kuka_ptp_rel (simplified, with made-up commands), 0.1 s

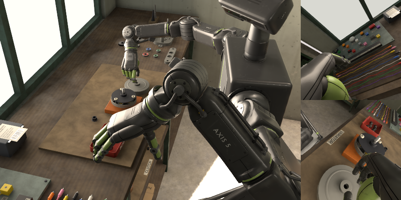R joints 69 58 -80 51 122 -90 -97, 450 -432 64, -16 0 -99, 4 100 -1, 23, tips 17 21 106, 17 74 107, 7 44 74, -10 40 66, -21 39 60. L joints 33 101 15 106 103 -97 19, 327 440 457, 0 0 -100, -100 0 0, 96, tips 15 12 123, 21 -106 124, 4 -106 125, -13 -107 122, -28 -104 102. Torso joints 399. Base. Camera 227 951 976, 9 -80 -59, -99 -12 1

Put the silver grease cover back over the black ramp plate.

R: PTP_REL {A1 -0.23, A2 -0.24, A3 0.04, A4 -0.39, A5 -0.03, A6 0.09, A7 -0.26}
R: GRIP(23.2)
